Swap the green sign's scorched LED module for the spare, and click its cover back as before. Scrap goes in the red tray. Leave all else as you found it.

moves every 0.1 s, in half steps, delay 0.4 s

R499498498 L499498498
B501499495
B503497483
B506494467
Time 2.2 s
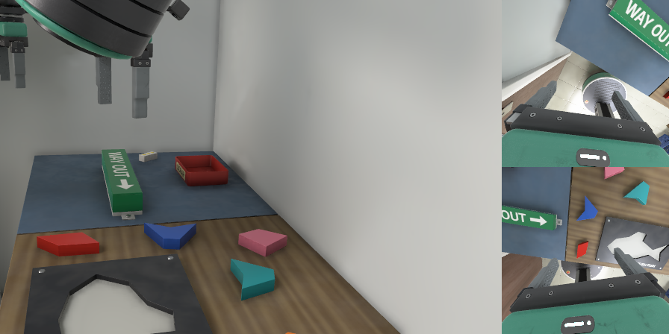C516 R453534435500600500564500423110e472492345 L370540519500600500564500423110e282513506

B509490453
B511488442
B512487436
B512487434
B512487437
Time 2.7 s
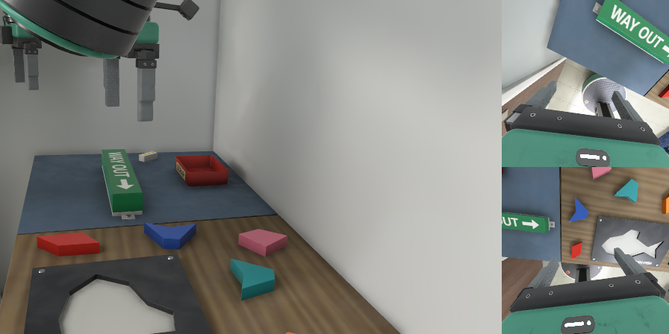C516 R458534426500600500558500419110e472492337 L382540516501600500558500419110e291513508

B511489444
B508491455
B505494469
B503497486
hold
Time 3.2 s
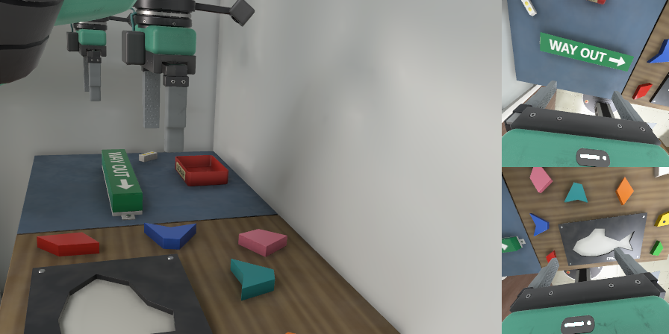C516 R476534391500600500537500407110e467492303 L424540497500600500537500407110e332513512

hold
hold
hold
R500500496
hold
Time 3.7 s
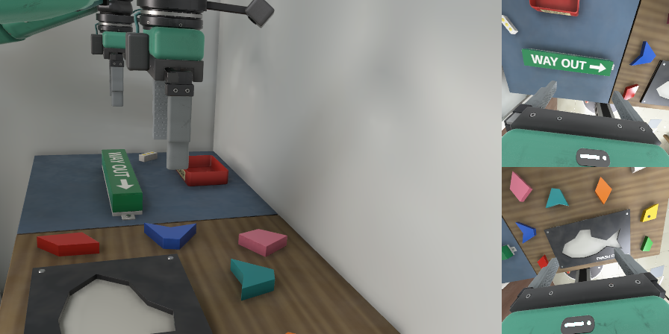C516 R480534380500600500530500405110e463492289 L436540489500600500530500405110e349513510

hold
hold
L499512518500490500485e496488511
L499524534500480500470e488476523
L499526537500470500500e490468529
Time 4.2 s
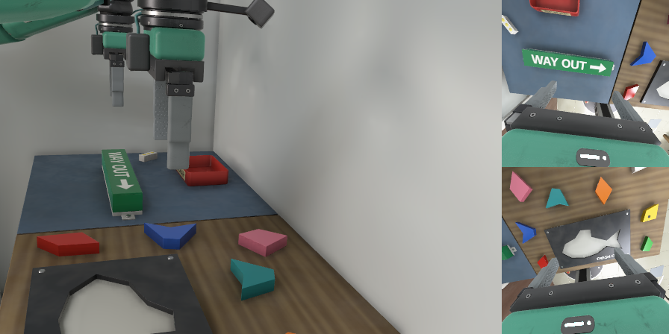C516 R480534380500600500530500405110e463492290 L436540489500600500530500405110e349513510

L500522532500464500500e493478519
L499512521500460500500
L500502504500456500500
L499498497500446500500e504500500
L498498496500434500500
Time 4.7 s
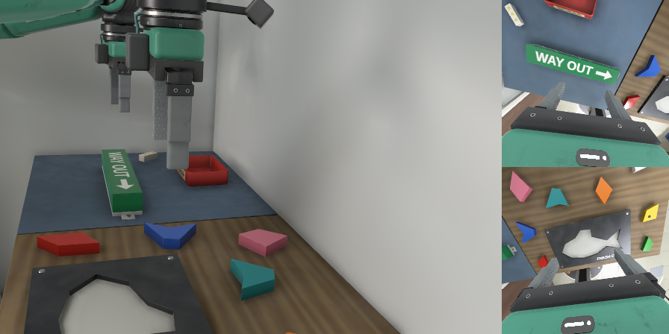C516 R480534380500600500530500405110e463492290 L436545496500600500546500411080e346509515

L498498499500426500500e503498502
L498500499500420500500e504500500
L498496499502420501500e503496502
L498498496502422501500e504502498
L498498499500430500500e504498500
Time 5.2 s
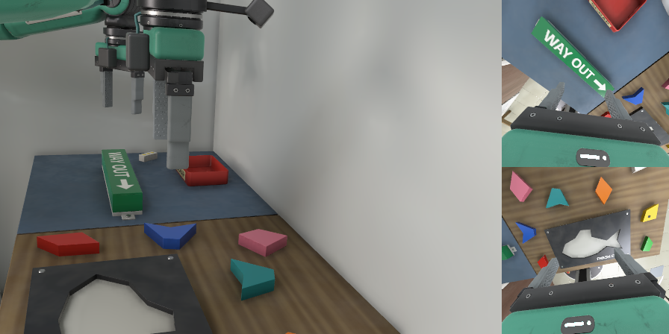C516 R480534380500600500530500405110e463492290 L436547498500600499585500447080e346509515

L498498499500440500500e502496504
L498496499501456498500
L499498497500470500500
L499498497500484500500
L498498499
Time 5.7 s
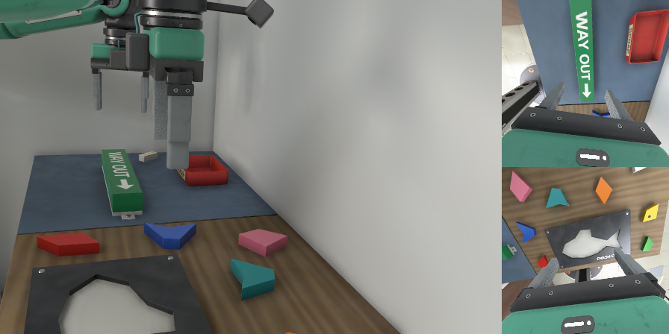C516 R480534380500600500530500405110e463492290 L436547498500600500599500516080e346508515

hold
hold
hold
L499498497
hold
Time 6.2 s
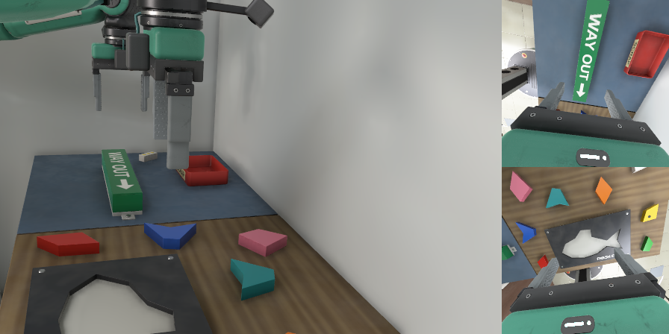C516 R480534380500600500530500405110e463492290 L436547498500600500594500535080e345509514

L499496495
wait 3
L496516502500500500497
L493538508
L490558513
L490574517500500500495
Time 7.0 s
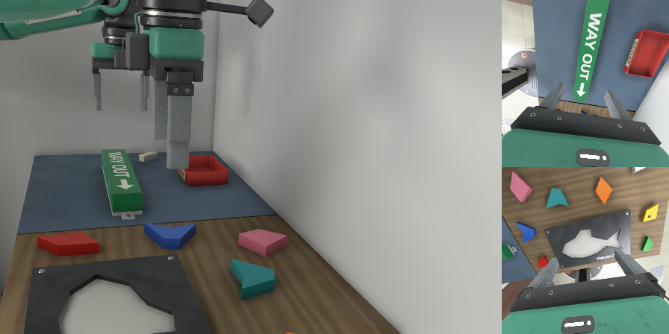C516 R480534380500600500530500405110e463492290 L436546497500600500594500535080e346509514

L489582519
L489584519e489510491
L491582515503502499500
L492578509
L496562502
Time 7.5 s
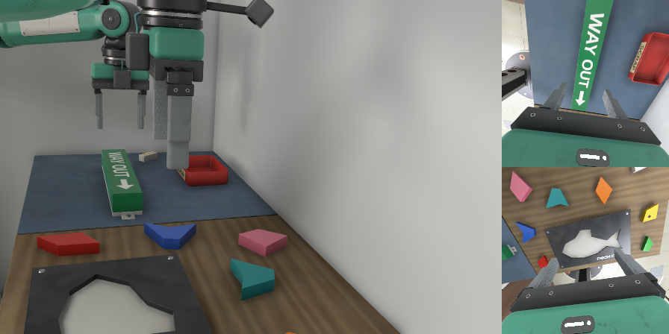C516 R480534380500600500530500405110e463492290 L435559500500600499594500535072e342511513

L498546499
L498532499
L498520496
L499508497
L498500499
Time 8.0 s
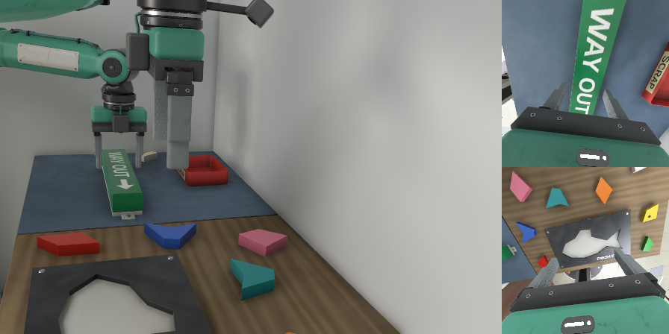C516 R480534380500600500530500405110e463492290 L433581504500600500594500534072e340515509

hold
L498498499500500500472
hold
hold
hold
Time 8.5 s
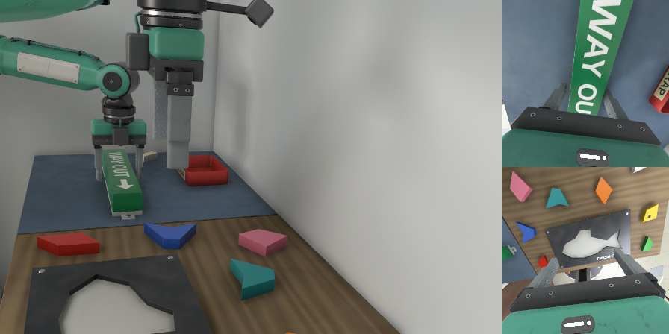C516 R480534380500600500530500405110e463492290 L433586504500600500594500534072e340517507

hold
hold
L498476496
L495456497
L487446495
L475454487
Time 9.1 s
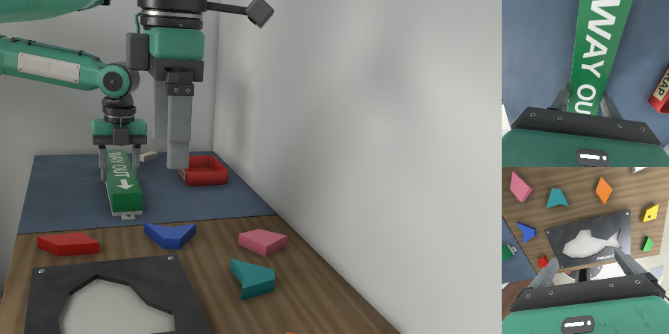C516 R480534380500600500530500405110e463492290 L433586504500600500594500534055e341517507

L448472481
L422494470e435476512
L411512466e429476509
L418524470e436482502
L450540482e465498493
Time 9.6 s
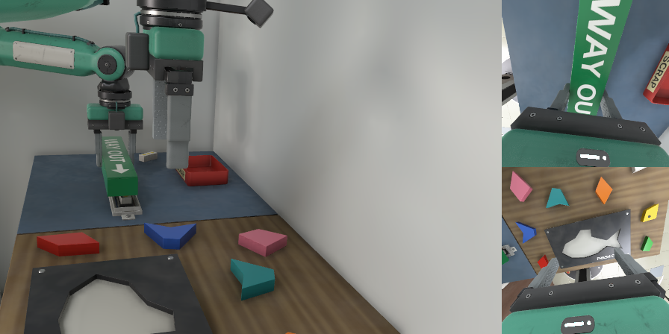C516 R480534380500600500530500405110e463492290 L430577503500600500594500534055e337514510

L483548493
L498540496
L499524497
L498508499
hold
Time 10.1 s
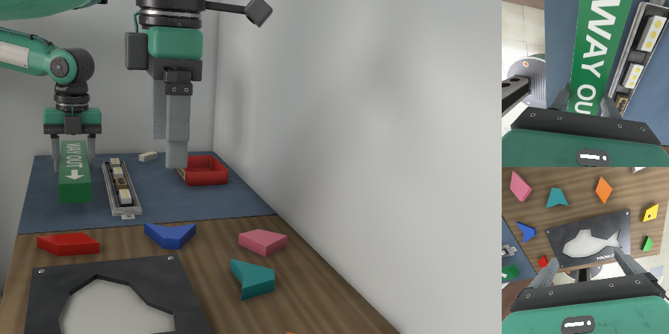C516 R480534380500600500530500405110e463492290 L411582496500600500594500534055e320509511

hold
hold
L499498497500500500517
hold
L498498499
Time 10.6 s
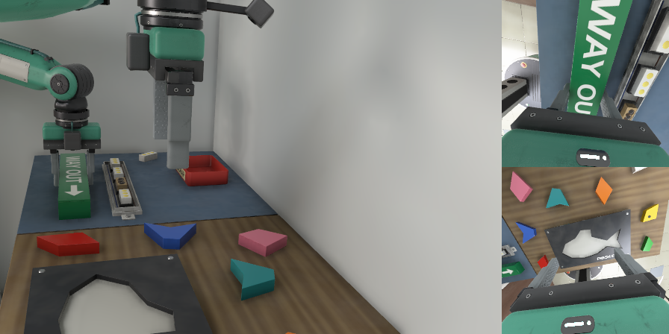C516 R480534380500600500530500405110e463492290 L411588496500600500594500534055e321512509

hold
L498494499
L498478499
L501458498
L513446498
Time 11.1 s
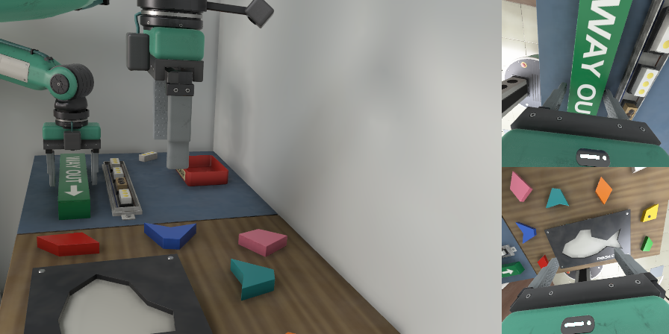C516 R480534380500600500530500405110e463492290 L411588496500600500594500534072e321512509

L532446498500500500495
L560466496
L584490496500500500465
L591504496
L585510494
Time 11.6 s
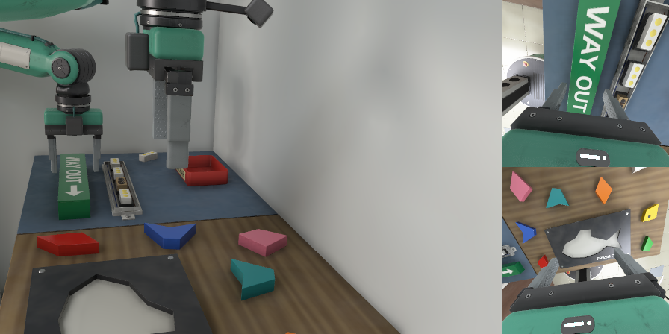C516 R480534380500600500530500405110e463492290 L413579496500600500594500534072e321510511

L554524495
L520538498
L503536499e511508493
L498524499
L498510499
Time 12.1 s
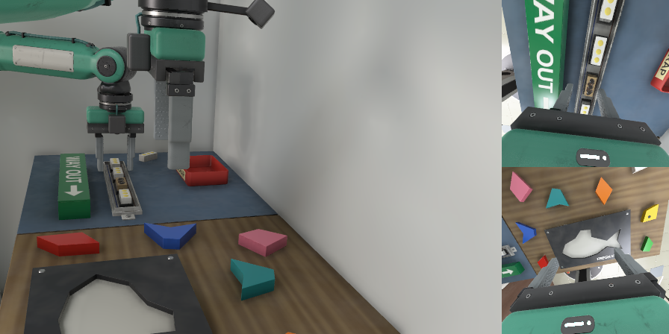C516 R480535380500600500530500405110e463492290 L435579495500600500594500534039e341518506

hold
L498498499
L498498499500500500462
hold
hold
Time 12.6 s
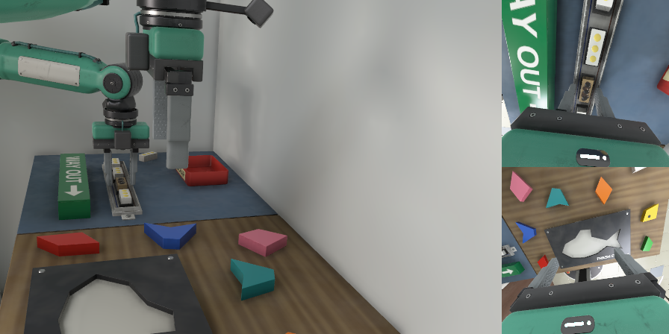C516 R480534380500600500530500405110e463492290 L436586495500600500594500534037e344520504

hold
hold
hold
L497476498
L498454499
L508444507500502500500
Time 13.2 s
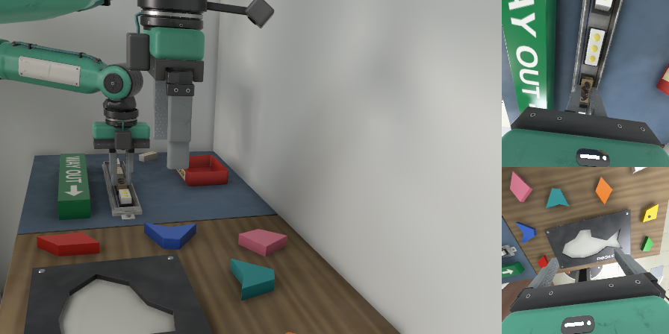C516 R480534380500600500530500405110e463492290 L436586495500600500594500534019e344520504

L520450517500508500500
L544472535500516500500
L565492555500522500500
L574500563500524500500
L575502565501524498500
